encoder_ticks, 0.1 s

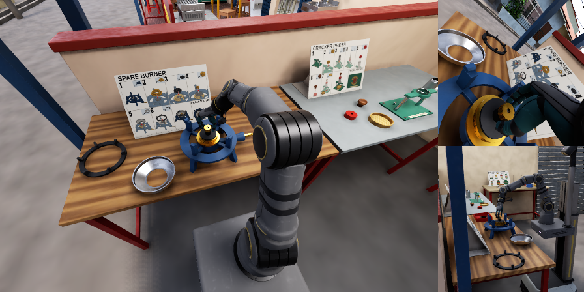R joints 10 16 6 99 36 49 -75, 516 47 964, -1 -2 -100, 65 76 -2, 38, tips 13 14 104, 18 64 105, 3 64 106. Torso joints 489. Base. Camera 13 138 1456, 62 -17 -77, -27 -96 0
2166,2228,2114,3172,2461,2604,1194,38,13,14,104,18,64,105,3,64,106,489,0,0,2048

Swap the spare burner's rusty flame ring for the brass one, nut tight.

2215,2404,2168,2926,2419,2916,891,37,13,14,104,18,65,105,3,65,106,489,0,0,2048
